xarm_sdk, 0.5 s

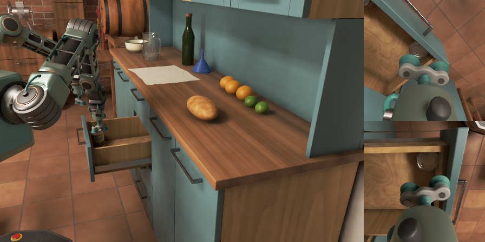R 538 -65 683, 2 -1 -100, -85 53 -2, 40. L 641 130 750, 6 -4 -100, 26 96 -2, 40. Camera -538 -982 1319, 84 39 -39, 43 -90 2
right.set_servo_cartesian([537.6, -65.5, 683.5, -178.6, 0.1, -121.9])
right.set_gripper_position(850)
left.set_servo_cartesian([641.0, 130.4, 750.2, -178.9, 4.1, 164.9])
left.set_gripper_position(850)

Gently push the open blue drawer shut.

right.set_servo_cartesian([476.8, -23.4, 689.7, -168.3, 4.0, -138.5])
left.set_servo_cartesian([641.1, 130.3, 750.2, -178.9, 4.2, 164.9])
